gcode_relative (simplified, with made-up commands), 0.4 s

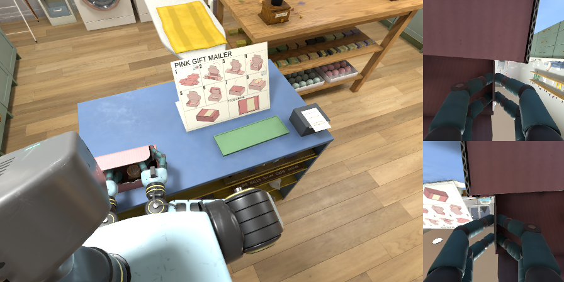R 449 -84 921, 98 -14 -13, 15 99 6, 0, tips 18 -4 129, 19 9 128, -19 10 127, -19 -3 129. L 459 96 918, 99 4 -13, -5 100 -6, 0, tips 19 7 131, 19 -6 130, -19 -6 130, -19 7 130. Base. Camera -8 -121 1627, 52 -21 -83, -35 -94 2

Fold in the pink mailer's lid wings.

T1 G91 G1 X-0.9 Y-0.2 Z-0.8 A-0.1 B-0.8 C0.0 S0.0
T2 G91 G1 X-0.5 Y0.2 Z-1.5 A-0.2 B-1.0 C0.0 S0.4
